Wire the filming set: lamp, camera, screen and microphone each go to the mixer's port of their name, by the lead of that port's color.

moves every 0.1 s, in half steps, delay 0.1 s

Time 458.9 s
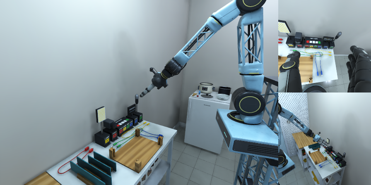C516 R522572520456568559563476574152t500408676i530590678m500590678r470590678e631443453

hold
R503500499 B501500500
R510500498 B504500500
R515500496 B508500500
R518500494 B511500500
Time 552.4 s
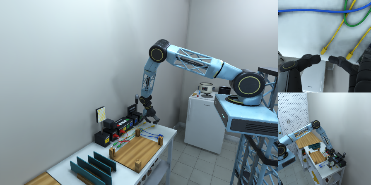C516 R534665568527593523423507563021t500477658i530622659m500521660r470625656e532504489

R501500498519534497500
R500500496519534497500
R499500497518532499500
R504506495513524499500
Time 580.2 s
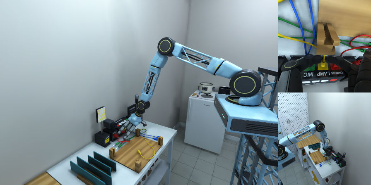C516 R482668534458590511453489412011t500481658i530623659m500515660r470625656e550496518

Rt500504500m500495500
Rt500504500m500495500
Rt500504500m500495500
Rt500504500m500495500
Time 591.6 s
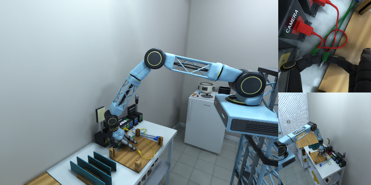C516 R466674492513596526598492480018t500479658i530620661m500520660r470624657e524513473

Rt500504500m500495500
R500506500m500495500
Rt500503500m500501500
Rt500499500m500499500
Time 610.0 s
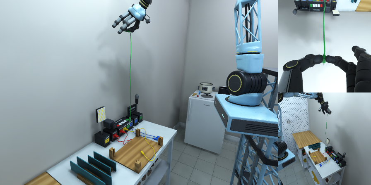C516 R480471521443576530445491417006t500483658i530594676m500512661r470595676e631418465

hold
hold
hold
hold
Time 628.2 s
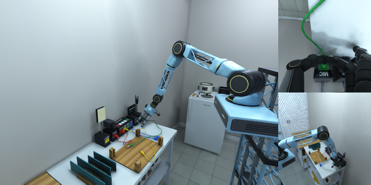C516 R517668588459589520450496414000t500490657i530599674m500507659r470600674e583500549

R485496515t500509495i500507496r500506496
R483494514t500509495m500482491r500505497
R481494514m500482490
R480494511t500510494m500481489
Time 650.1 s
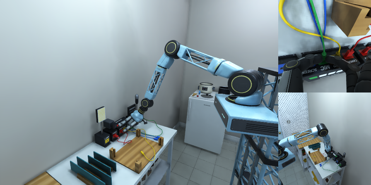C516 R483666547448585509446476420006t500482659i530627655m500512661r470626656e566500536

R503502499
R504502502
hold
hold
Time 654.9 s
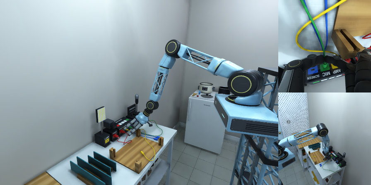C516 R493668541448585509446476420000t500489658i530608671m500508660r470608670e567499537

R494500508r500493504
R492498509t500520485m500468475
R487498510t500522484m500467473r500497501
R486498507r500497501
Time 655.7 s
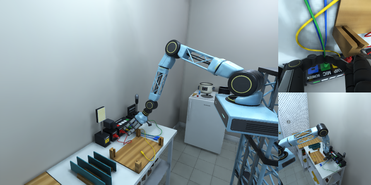C516 R492668543448585509445476420000t500489658i530603673m500508660r470597675e567500537

R483500510
R481498514
R478494515r500499500
R477494514
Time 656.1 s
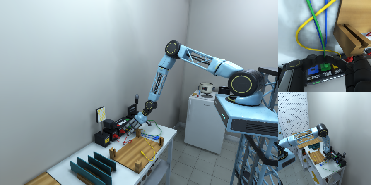C516 R491668544448585509446476420000t500489658i530603673m500508660r470595676e567501538

R479494508
R482494506
R481494503
R481498503
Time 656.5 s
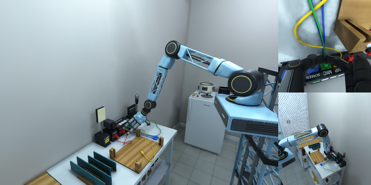C516 R489668545448585509446476419000t500489658i530603673m500508660r470594676e567501538

hold
R482498506
R484498506
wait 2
R482496512
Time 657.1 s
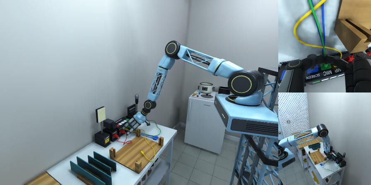C516 R489668545448585509446476419000t500489658i530603673m500508660r470594676e567501538

R480496517
R480494517
R478492515
R476492511
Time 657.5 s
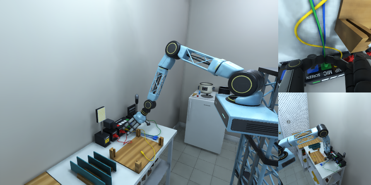C516 R489668545448585509446476419000t500489658i530603673m500508660r470594676e567502538

R476494511
hold
R477496514
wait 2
R486496507t500519486i500503498m500470476r500503499e502500501
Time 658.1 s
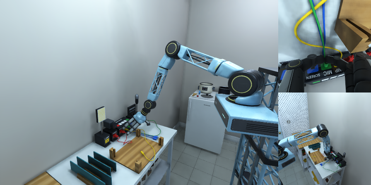C516 R489668545448585509446476419000t500489658i530603673m500508660r470594676e567502538

R495496502t500507493i500508494m500486488r500514493
R496496500t500494499i500515489m500505498r500521487
R496496500t500489500i500516488m500513500r500524484
Rt500488501i500514489m500515501r500518487
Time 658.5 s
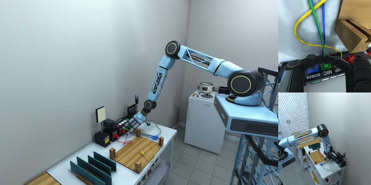C516 R489668545448585509446476420002t500485656i530610669m500510658r470614665e568501538

R496494500t500489502i500509493m500515502r500511491
R496484500t500496501i500508494m500514503
R494472498i500506495m500513503r500502498
R503462497t500501500i500505496m500501501
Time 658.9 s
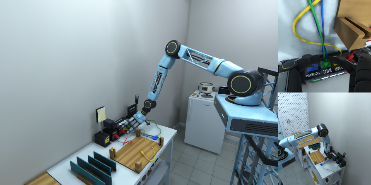C516 R489665545448585509446476420026t500476658i530617664m500525660r470624657e568499538

R509454495i500505496m500496500
R511444494t500501500
R513444490i500505496m500496500
R509462495i500504496
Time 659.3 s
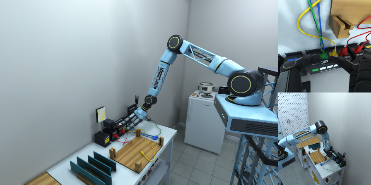C516 R491655544448585510446476420021t500477658i530621660m500522660r470625656e571489535

hold
Ri500504497
Ri500503497
R501498494t500499500i500504497m500501500
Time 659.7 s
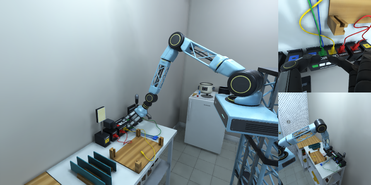C516 R491653544448585509446476420020t500477658i530623658m500520660r470625656e572487534

R506496470
R514496441499504497500
R521494415501508494500e447466430
R524494399499512491500e436462410
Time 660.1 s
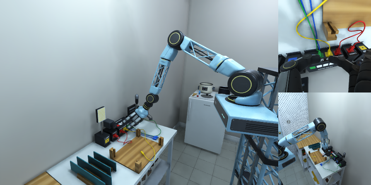C516 R494652533450586510443476421022t500476658i530624658m500521660r470625656e567483527

R523492397500516489500e440464407
R524492397500518489500e443468404
R524492397500520489500e449472406
R524494393501520487500e457478416
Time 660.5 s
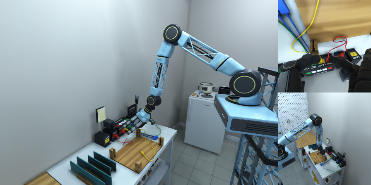C516 R500650512457589516432480429022t500476658i530624658m500521660r470625656e556476508

R523492395503520488500e465482424
R524492397503520488500e466486422
R525494395502522490500e463486408
R524496393502522490500e460486391
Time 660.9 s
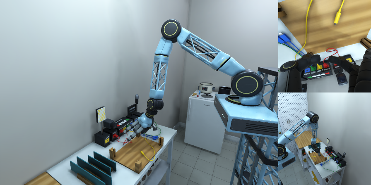C516 R505649493466591523422486439022t500476658i530624658m500521660r470625656e551473497

R524502393502520490500e458494384
R523512397504518491500e459506393
R518540423504516491500
R511564455503514493500
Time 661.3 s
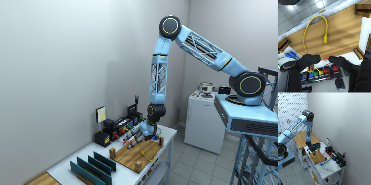C516 R510652470476592530413494451022t500476658i530624658m500521660r470625656e540475471

R503572482502510496500
R502562494501504498500
R500536500
R500514500500500500500
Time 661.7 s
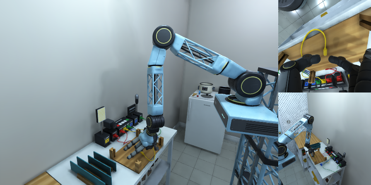C516 R511665468480593532411496455022t500476658i530624658m500521660r470625656e533487469

hold
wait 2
R499502502500498500500
R498506504500496500500
R498508506500496500500
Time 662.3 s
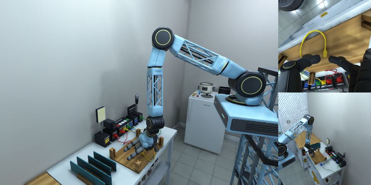C516 R511665468480593532411496455022t500476658i530624658m500521660r470625656e532488469

R496508505500494500500e499510517
R496508505500494500500e499510517
R498510506498494499500e498510510
R499510502e497508507
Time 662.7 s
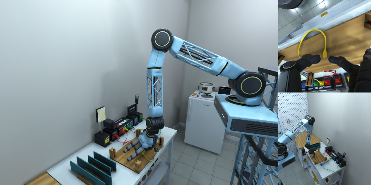C516 R510667469478593531413496451022t500476658i530624658m500521660r470625656e532490471

R500510500e496510505
R500510500
R500510500
R500510500
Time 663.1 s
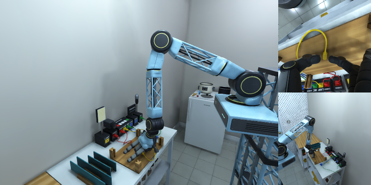C516 R510669469478593530413496450022t500476658i530624658m500521660r470625656e531492472

R500510500
R500510500
R500508500
R499506502
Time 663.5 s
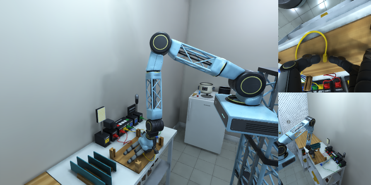C516 R510672469479593530413496450022t500476658i530624658m500521660r470625656e530494472

R499504502
R500504500
R500506500
R500506500
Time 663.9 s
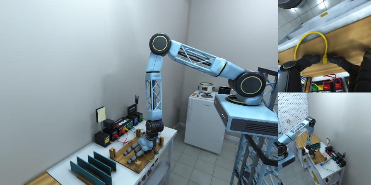C516 R510672469478593530413496450022t500476658i530624658m500521660r470625656e530495472

R500500500
Ri500502498
hold
hold
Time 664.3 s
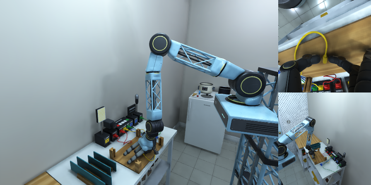C516 R510672469478593530413496450022t500476658i530624658m500521660r470625656e530495473

Ri500501499
hold
Rm500501500
R501498498t500499500
hold
R503498497
R504500495
R502500494
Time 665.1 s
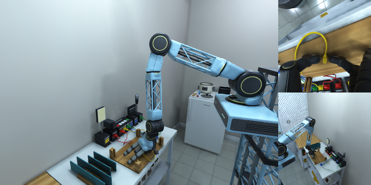C516 R510672469478593530413496450023t500476658i530624658m500522660r470625656e530494472

R502502496
hold
Ri500501499
hold
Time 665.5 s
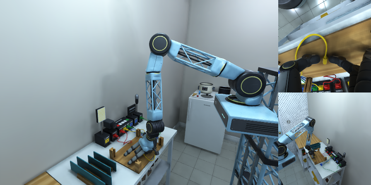C516 R510672468478593530413496450023t500475658i530624658m500522660r470625656e530495472

Ri500502498
Rt500502500i500501498m500498500
Rt500505500i500501499m500495499
R500502500m500495500
Rt500504500m500495500
Rt500503500m500495500
Rt500503500m500495500
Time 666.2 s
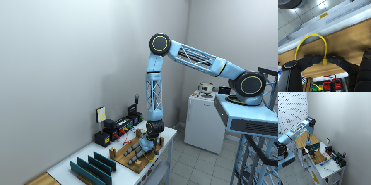C516 R510673468478593530413496450014t500480658i530623658m500517660r470625656e530495472

Rt500503500m500499500
Rt500504500m500501500
Rt500504500
Rt500499500m500499500
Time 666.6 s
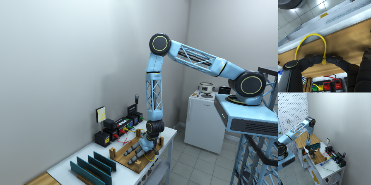C516 R510673468478593530413496450009t500483658i530623658m500515660r470625656e530495472

Rt500501498i500499500m500493497r500497503
Ri500498501r500496504
Rt500502499i500498502r500494505
Ri500498502m500496498r500494505
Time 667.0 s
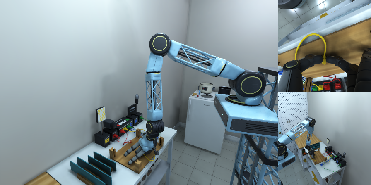C516 R510672468478593530413495450007t500483657i530622660m500513660r470622659e530495472

hold
Rt500503499r500497502
R502502501r500498502
hold
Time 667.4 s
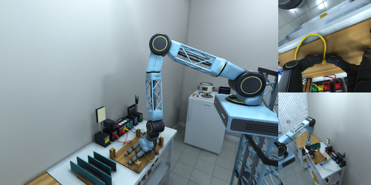C516 R510673468478593530413495450007t500483658i530622659m500513660r470617664e530495473

hold
Rm500495498r500501499
Rr500503498
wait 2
Rt500501499i500499501m500498499r500499500
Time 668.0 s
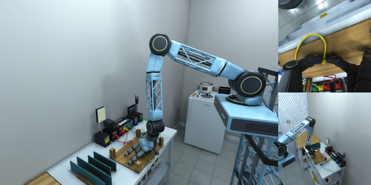C516 R510673468478593530413495450007t500483658i530622659m500513660r470618663e530495473

Rt500500499i500501500m500499500
Rt500499500m500501500r500501499
Rt500499500
Rt500499500i500501499m500501500
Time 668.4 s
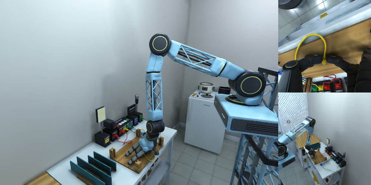C516 R510673468478593530413495450009t500482657i530621660m500514660r470613666e530495473

R501504503503500499500t500498500i500502498m500502500
Rt500495500m500504500r500504497
Rm500505499
Rm500503500
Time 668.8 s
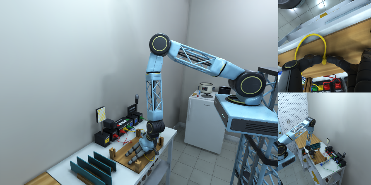C516 R510673468477593530413495450014t500480657i530622659m500517660r470615665e530495473

Rt500497501i500502498m500501500
hold
hold
R502486501t500498501
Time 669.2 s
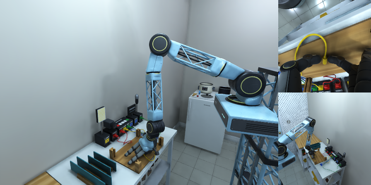C516 R510673468477593530413495450018t500478657i530622659m500519660r470618663e530495473

R502470501
R500460500t500500501r500501499
R501460498t500502500r500504497
R500460500i500505496r500505495e518460494
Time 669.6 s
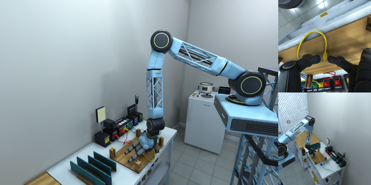C516 R511667468478593530413496450019t500476658i530620661m500519660r470617663e533488470

R500464500m500501500r500505496e517464496
R499476502r500505496e511476496
R500492500e504492495
Re501500498
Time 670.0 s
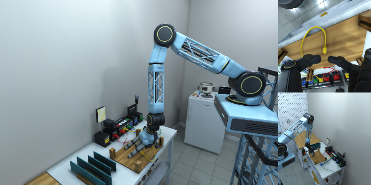C516 R510660468478593530413496450018t500478658i530624657m500520660r470624658e535483469

Rr500501499
Rt500498500m500502500
R500504500
R500510500r500502498
